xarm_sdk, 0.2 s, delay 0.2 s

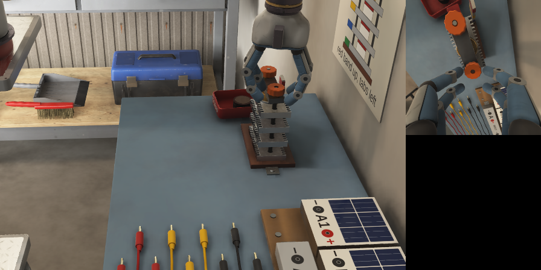R 823 -247 1004, 0 0 -100, 95 -30 0, 35, tips 18 -26 147, 18 25 146, -18 25 147, -18 -25 147. Camera 630 -1082 1455, 7 84 -54, 100 -7 1
arm.set_servo_cartesian([823.3, -247.2, 1004.4, 179.8, -0.2, 72.6])
arm.set_gripper_position(236)
arm.move_thumb(18.1, -25.5, 146.5)
arm.move_index(18.4, 25.5, 146.4)
arm.move_middle(-18.4, 25.4, 146.7)
arm.move_ring(-18.4, -25.4, 146.5)

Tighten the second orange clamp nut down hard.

arm.set_servo_cartesian([839.5, -244.2, 1004.4, 179.6, 0.3, 129.3])
arm.set_gripper_position(235)
arm.move_thumb(18.1, -25.7, 146.5)
arm.move_index(18.4, 25.3, 146.5)
arm.move_middle(-18.4, 25.6, 146.7)
arm.move_ring(-18.4, -25.0, 146.5)
